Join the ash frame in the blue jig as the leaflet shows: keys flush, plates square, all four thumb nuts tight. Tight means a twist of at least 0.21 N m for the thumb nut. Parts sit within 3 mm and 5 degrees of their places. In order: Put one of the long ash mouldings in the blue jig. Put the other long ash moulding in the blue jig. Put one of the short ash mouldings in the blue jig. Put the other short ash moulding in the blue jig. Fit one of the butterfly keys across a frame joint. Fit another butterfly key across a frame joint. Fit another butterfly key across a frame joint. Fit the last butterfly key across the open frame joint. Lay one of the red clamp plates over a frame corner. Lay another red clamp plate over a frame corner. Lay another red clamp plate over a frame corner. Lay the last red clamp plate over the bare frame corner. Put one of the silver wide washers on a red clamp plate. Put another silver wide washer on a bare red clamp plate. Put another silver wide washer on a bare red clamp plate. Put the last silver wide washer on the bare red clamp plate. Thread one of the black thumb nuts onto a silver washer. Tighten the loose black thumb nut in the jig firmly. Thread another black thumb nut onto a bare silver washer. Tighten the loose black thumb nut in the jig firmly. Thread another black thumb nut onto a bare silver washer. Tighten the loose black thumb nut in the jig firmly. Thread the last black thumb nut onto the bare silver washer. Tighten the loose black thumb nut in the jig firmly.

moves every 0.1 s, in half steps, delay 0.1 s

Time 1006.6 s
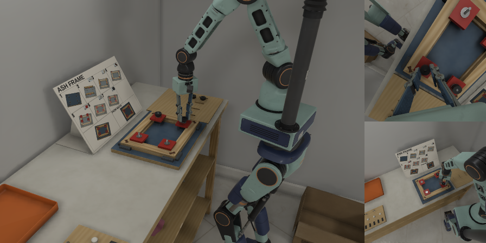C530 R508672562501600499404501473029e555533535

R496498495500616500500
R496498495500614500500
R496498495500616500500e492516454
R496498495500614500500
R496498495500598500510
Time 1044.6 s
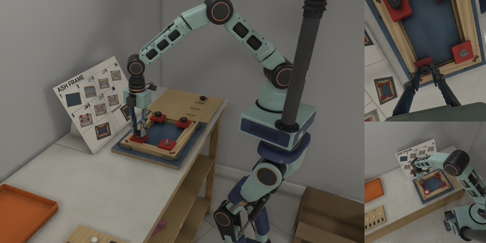C530 R461672530501600500575499434031e532551537

R499498498500614500500
R501498497500614500500e505502461
R501498497501614502500
R501498497500614500500
R500496496500616500500
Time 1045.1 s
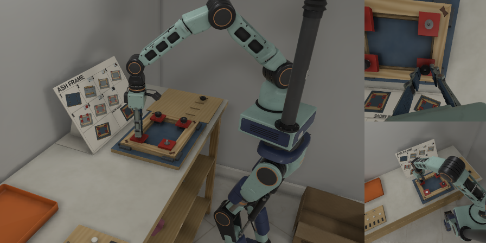C530 R461673530501600499475499403031e533552527

R500496496502614499500
R500496496500612500500e505512459
R500496496500614500500
R500496494500614500500
R500496494500614500500
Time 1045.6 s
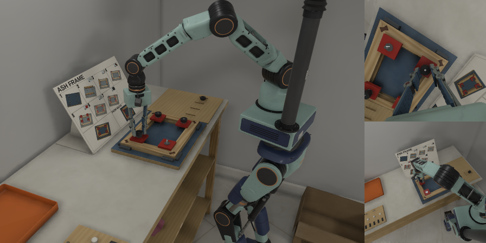C530 R461673530501600500402501478031e534556517

R500496494500616500500
R500496494501614502500
R500496496501616502500e504518464
R501498497498600501510
R502498499500518500509
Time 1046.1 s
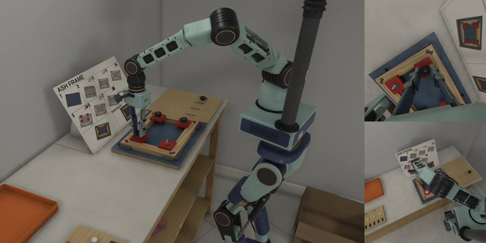C530 R461672530500600499434501575031e535560509

R504498498500428500500
R501500502500390500500e499482529
R502502504500382500500
R501502502500382500500
R501500502500382500500
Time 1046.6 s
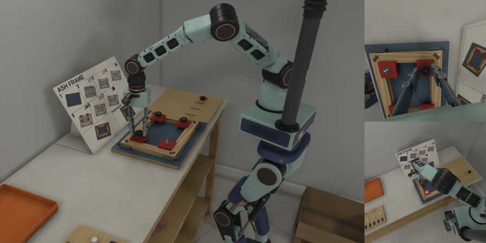C530 R461672529501600499400501492038e534556516

R498500501500382500500
R500500500500382500500
R501500502500384500500e498490531
R501500502498384501500
R500500500500384500500
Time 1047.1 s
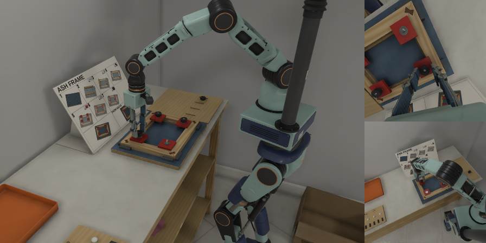C530 R461672529501600499463500407038e533553526

R501500502500382500500
R500500500500384500500
R501500502500384500500e496496532
R500500500499384498500
R500502500499382498500
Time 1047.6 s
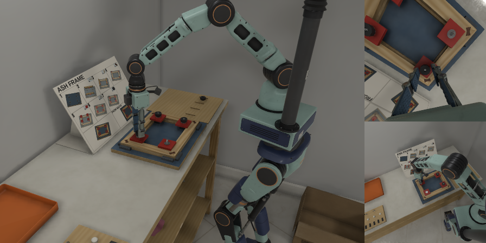C530 R461672529501600500568499427038e532551536

R501502502500384500500
R500500500498386501500
R500500500498386501500
R501502502500384500500e496504532
R500502500500382500500
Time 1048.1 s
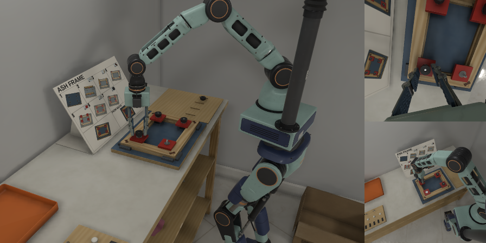C530 R461672530501600499595500530038e531552546

R500500500500384500500
R501500502500386500500
R500500500499394498500
R500500500499432498500
R500500500500476500500
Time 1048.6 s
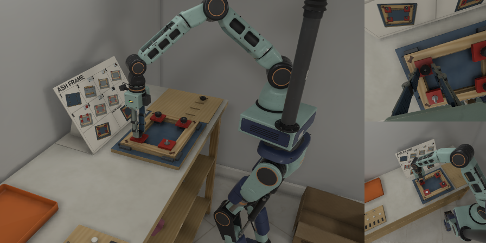C530 R461672530501600500531500595038e530554555

hold
hold
R500500500500548500487e503494481
R500500500500594500500
R499500498500608500500
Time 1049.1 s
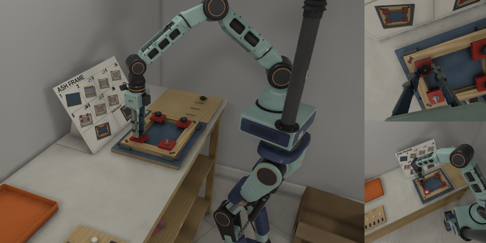C530 R461672530501600499560500580031e530553552

R500500500500606500500
R499500498500606500500
R499500498501606502494e505494459
R499500498503610501500
R499500498502608499500
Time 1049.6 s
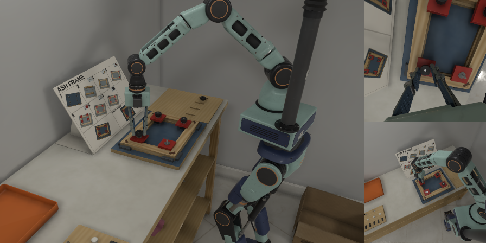C530 R461672530501600499599499489031e531551542

R499498498500606500500
R499498498500606500500
R499498498500606500500
R499498498500606500500
R499498498500608500500e505504461
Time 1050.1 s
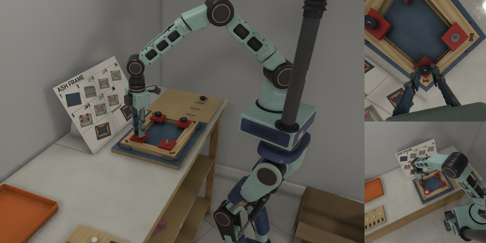C530 R461673530501600499542499409031e532552534

R498498496500610500500
R498498496500606500500
R498498496500608500500
R498498496500606500500
R500498496500608500500
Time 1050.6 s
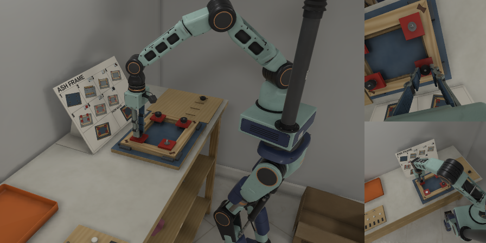C530 R461673530501600499443500418031e533553524

R500498496500606500500
R500496496502602499500e503512460
R500496494502578499500
R498496496500550500500
R498496496498538501500
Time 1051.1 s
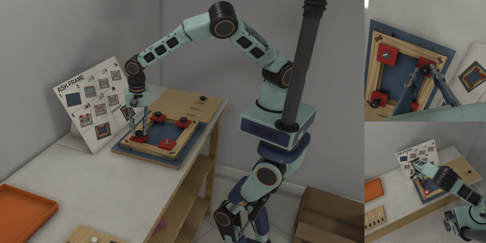C530 R461673530501600500401501484031e534556517

R498496496498536501500
R498496496500534500500
R498496496500540500500
R500498496501566502500
R500498496501592502500
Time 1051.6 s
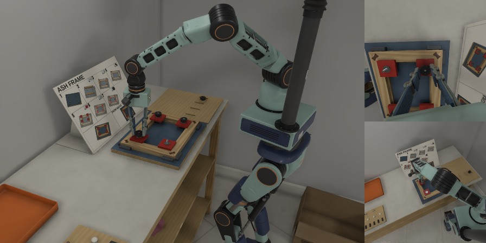C530 R461673530501600500404501529031e535558513

R500496496500604500500e503520466
R501498497499594498510
R504498498500512500509
R504498498500426500500
R502500504500388500500
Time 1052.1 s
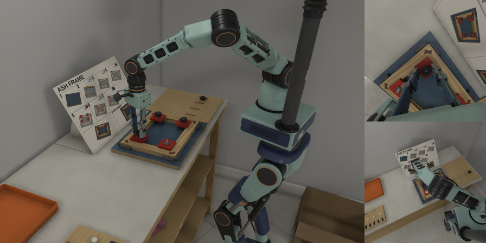C530 R461672529500600499418501557038e535559510

R499502503500380500500
R501502502500382500500e497486529
R501500502500382500500
R501500502500384500500
R500500500500386500500
